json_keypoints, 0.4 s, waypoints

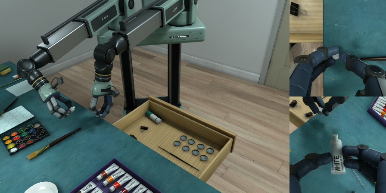R 655 -362 179, 40 64 -66, 91 -16 39, 16, tips 0 -18 129, 12 14 131, -12 16 130. L 646 -246 165, 14 -20 -97, 71 -66 24, 2, tips 0 11 145, 12 -6 146, -12 -11 146. Camera 1404 -73 734, -83 1 -55, 5 100 -5
{"right": {"points": [607.3, -438.0, 258.3, 638.5, -358.9, 171.7, 671.0, -364.5, 185.6], "thumb": [0.0, -17.8, 129.3], "index": [11.5, 14.1, 130.5], "middle": [-11.5, 16.1, 130.1]}, "left": {"points": [629.6, -221.9, 281.5, 653.8, -252.9, 167.6, 638.1, -238.2, 162.4], "thumb": [0.0, 10.7, 145.4], "index": [11.5, -6.4, 145.8], "middle": [-11.5, -10.7, 146.2]}}

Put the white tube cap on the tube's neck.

{"right": {"points": [607.3, -438.0, 258.4, 645.2, -360.1, 174.7, 664.1, -363.4, 182.8], "thumb": [0.0, -14.7, 127.6], "index": [11.5, 10.6, 128.8], "middle": [-11.5, 13.7, 129.3]}, "left": {"points": [617.0, -177.4, 306.7, 645.0, -257.0, 220.7, 629.3, -249.4, 211.0], "thumb": [0.0, 6.7, 144.5], "index": [11.5, -5.6, 145.5], "middle": [-11.5, -7.5, 144.9]}}
